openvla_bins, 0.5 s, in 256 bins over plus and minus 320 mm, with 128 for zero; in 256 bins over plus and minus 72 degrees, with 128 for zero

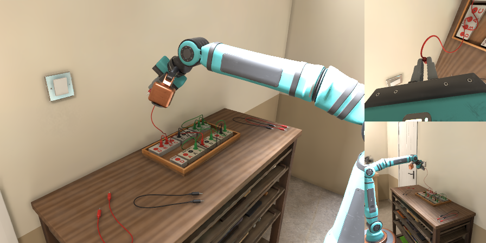R -103 -124 994, -64 42 65, 69 68 24, 11. Base. Camera 632, -1 -91 -41

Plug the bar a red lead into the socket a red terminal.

161 161 137 168 124 79 0 128 128 128
